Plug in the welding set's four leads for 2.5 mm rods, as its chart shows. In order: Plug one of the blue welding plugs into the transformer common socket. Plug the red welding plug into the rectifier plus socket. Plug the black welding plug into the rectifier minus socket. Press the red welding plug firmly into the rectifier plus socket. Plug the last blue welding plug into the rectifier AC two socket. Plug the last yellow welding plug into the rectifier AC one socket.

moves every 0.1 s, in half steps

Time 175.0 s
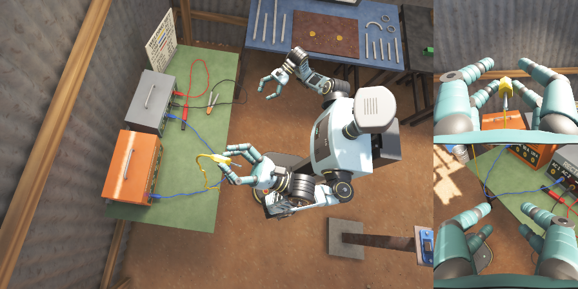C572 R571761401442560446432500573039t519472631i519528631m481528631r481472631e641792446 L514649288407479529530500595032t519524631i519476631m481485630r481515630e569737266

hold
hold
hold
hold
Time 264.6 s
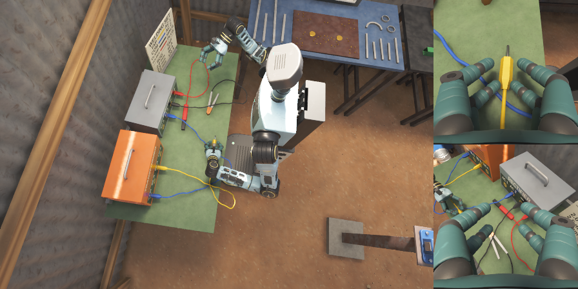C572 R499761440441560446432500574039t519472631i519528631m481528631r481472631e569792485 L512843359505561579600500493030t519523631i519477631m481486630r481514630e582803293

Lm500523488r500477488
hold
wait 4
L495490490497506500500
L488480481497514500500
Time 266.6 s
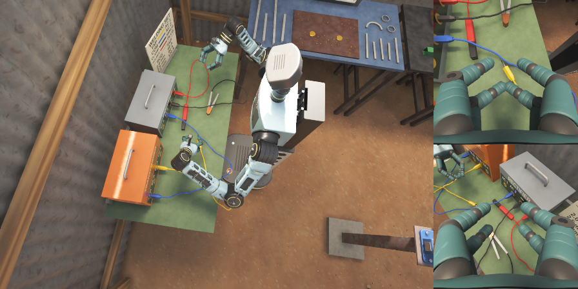C572 R499761440441560446432500574039t519472631i519528631m481528631r481472631e569792485 L484805352521570568596499471030t519523631i519477631m481494626r481505626e536793281

L476476551503454503500
L480482546504454501500
L484488542503454500500
R500500497 L485492540501454501500
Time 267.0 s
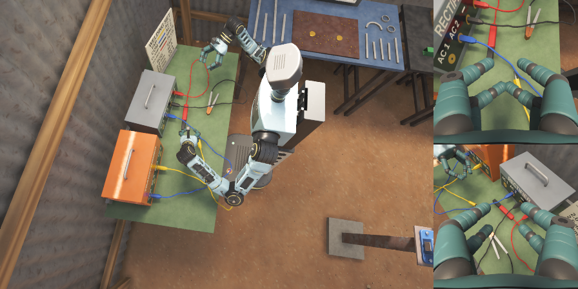C572 R499761440441560446432500574039t519472631i519528631m481528631r481472631e569792485 L479802362499570572600499503030t519523631i519477631m481494626r481505626e537795283

R479508487 L488498537501454501500
R456516474499498501500 L489500533501456501500
R427524459 L492504527501456501500
R409530448497498503500 L490506523500456500500
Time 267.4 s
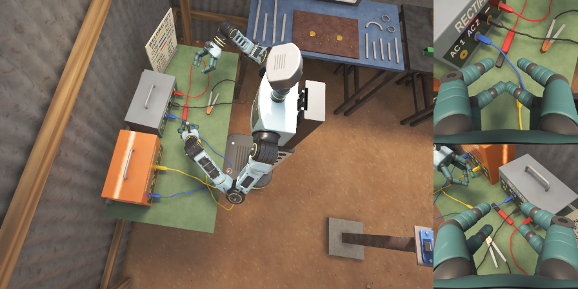C572 R489764435442560445431501573039t519472631i519528631m481528631r481472631e565791485 L476802368478570568595500530030t519523631i519477631m481494626r481505626e540798286

R399532442497498503500 L491508519500454500500
R395534441499498504500e433502467 L491510516500454500500e523524529
R393532439499498504500 L494514513501456501500
R395532438499498504500 L494518513500456500500
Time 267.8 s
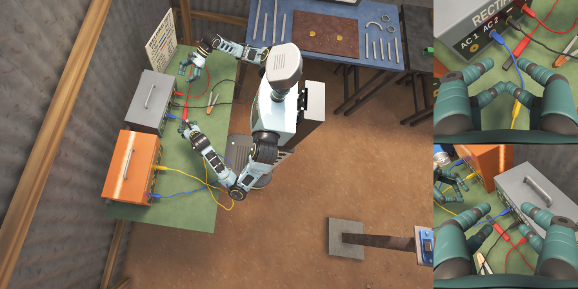C572 R470770424442558443430501571040t519472631i519528631m481528631r481472631e553791480 L474804371460570560583500556030t519523631i519477631m481494626r481505626e543802290

R395532438497498506500 L493520510499456501500e526528542
R395532438 L492522509499456501500e530530551
R395532441497498506500 L493526507500454500500e532526551
R395530441 L493530507500454500500
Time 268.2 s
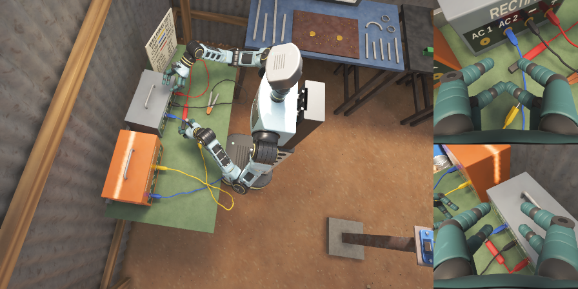C572 R450776414442557441429500570040t519472631i519528631m481528631r481472631e541790471 L472809372445570546564500577030t519523631i519477631m481494626r481505626e549807298

R393530439497498503500 L493536505500454503500
R395532438497498503500 L492542503500456503500
R395534438497498506500 L490550505500456503500
R398536440 L489558509502456504500
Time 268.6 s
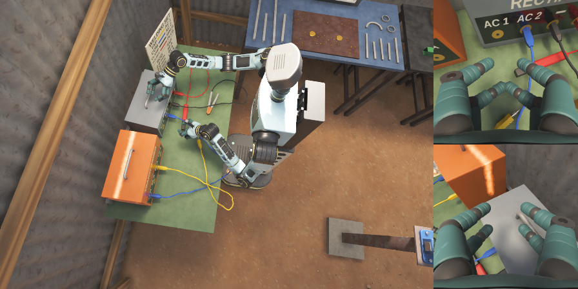C572 R431782403443555439427501568040t519472631i519528631m481528631r481472631e529786459 L469817373434569529540500591030t519523631i519477631m481494626r481505626e555810307

R411534450499500504500 L486564512502462507500
R427532459497500503500 L487566515502470510500e526508534
R449530470 L489556515502480510500e515504522
R468526479 L494544513
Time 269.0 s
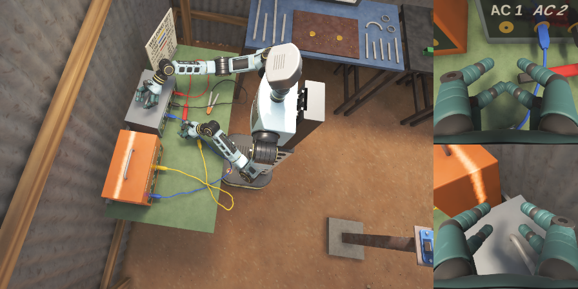C572 R418788396443554438426501568040t519472631i519528631m481528631r481472631e521780449 L467827375427566518524500597030t519523631i519477631m481494626r481505626e560812313

R485516489 L498524509502496504500
R496506496 L499510504
hold
L501500499
R503500500
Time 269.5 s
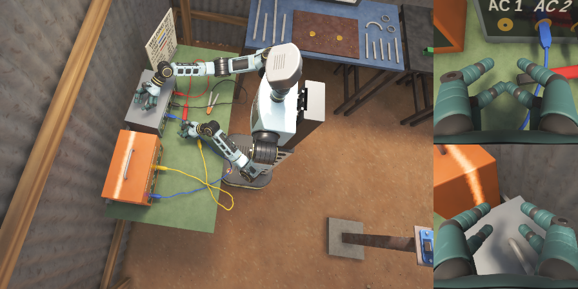C572 R416790395442553438427500568040t519472631i519528631m481528631r481472631e520779447 L466830376425564517522500597030t519523631i519477631m481494626r481505626e561812314

hold
hold
hold
R504498501
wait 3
L501496501t500498500i500502500m500493503r500507502
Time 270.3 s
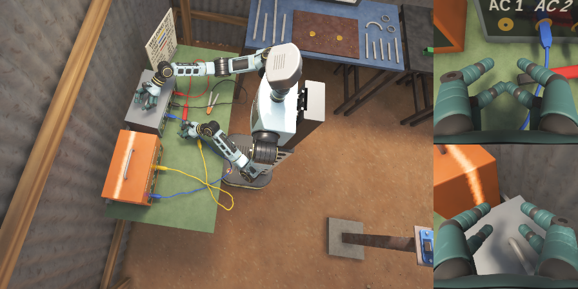C572 R416790395442553438427500568040t519472631i519528631m481528631r481472631e520779447 L466830376425564517523500597030t519523631i519477631m481494626r481505626e561812314

Lm500483505r500517505
Lt500499500
L501498499
Lm500495501
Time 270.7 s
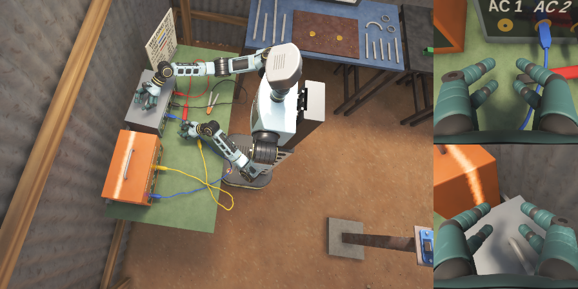C572 R416790395442553438427500568040t519472631i519528631m481528631r481472631e520779447 L466830376425564518523500597027t519521631i519478631m481479631r481520631e561812314

L501498499
Lm500501500
L503496500m500501500
L508486497500508500500
L515476489499516501500
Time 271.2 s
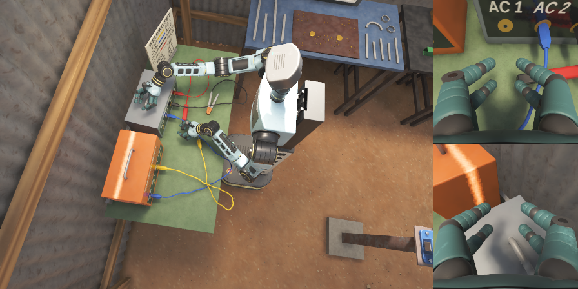C572 R416790395442553438427500568040t519472631i519528631m481528631r481472631e520779447 L466829376426564518523500597027t519521631i519478631m481479631r481522631e561812314

L522476482499528501500
L529482477499536501500
L533492476501542501500
L534496474501544501500
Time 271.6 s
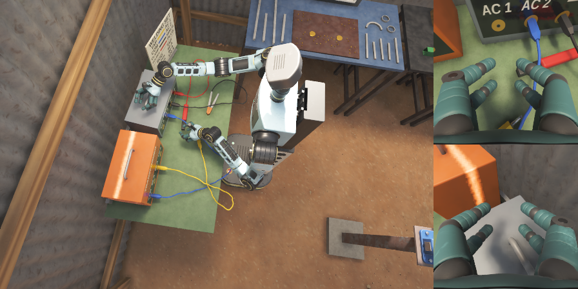C572 R416790395442553438427500568040t519472631i519528631m481528631r481472631e520779447 L471826372430564533543501590027t519521631i519478631m481479631r481522631e561809301

L534502477501544501500e489460399
L534504477500544500500
L534506477500544500500
L534506474501544501500
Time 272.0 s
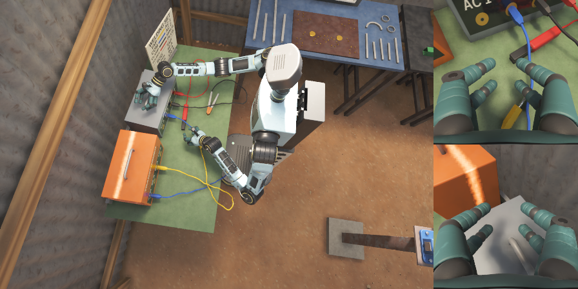C572 R416790395442553438427500568040t519472631i519528631m481528631r481472631e520779447 L476826369440564549563501578027t519522631i519478631m481479631r481522631e559801284

L534508474501544501500
L534510474503544500500
L533512476501542499500
L533512476500542500500
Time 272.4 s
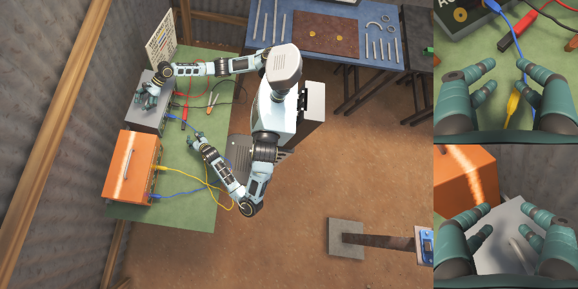C572 R416790395442553438427500568040t519472631i519528631m481528631r481472631e520779447 L483828364457563565584500555027t519522631i519479631m481479631r481522631e555788269

L533512476500544500500
L531512474501542501500
L527512476503538500500
L524510479503532500500
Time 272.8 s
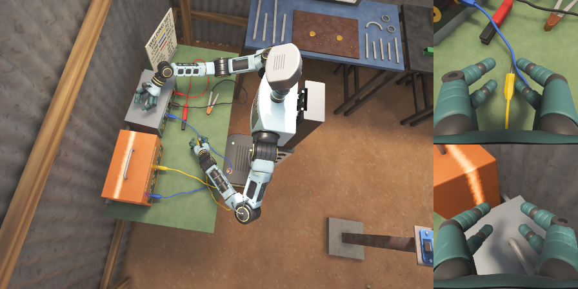C572 R416790395442553438427500568040t519472631i519528631m481528631r481472631e520779447 L489830360475562574595500532027t519522631i519479631m481479631r481522631e549776261

L518508486500524500500
L515504492500518500500
L508502497
hold
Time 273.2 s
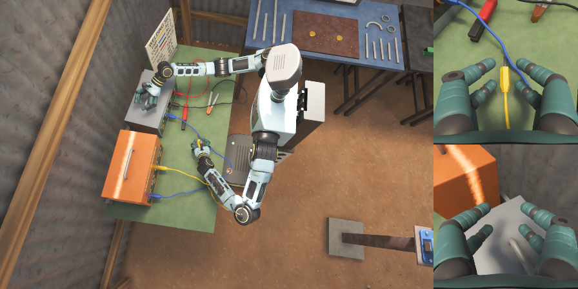C572 R416790395442553438427500568040t519472631i519528631m481528631r481472631e520779447 L492832358484562577598500520027t519522631i519478631m481479631r481522631e548774260

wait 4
L503498503
hold
hold
hold
L500516506500498500500
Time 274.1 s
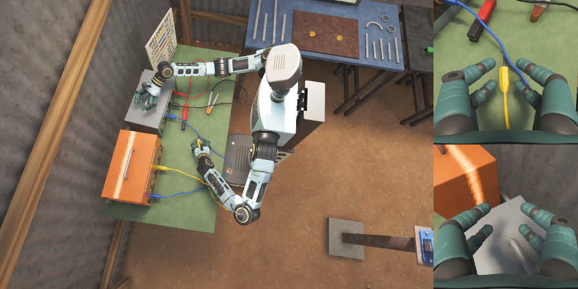C572 R416790395442553438427500568040t519472631i519528631m481528631r481472631e520779447 L492832358485562577598500519027t519522631i519478631m481479631r481522631e548774260

L496534507500494500500
L496546507500494500500
L499548504500494500500
L501540501
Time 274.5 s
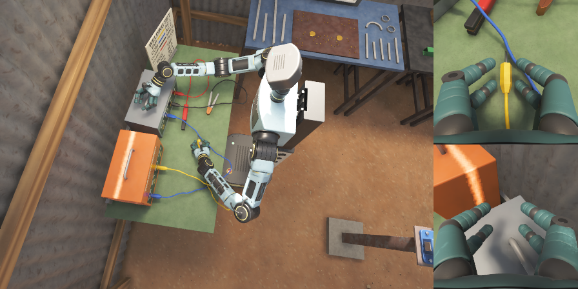C572 R416790395442553438427500568040t519472631i519528631m481528631r481472631e520779447 L491840359482561577597500523027t519522631i519478631m481479631r481522631e549779263

L503530500
L503518500
hold
hold
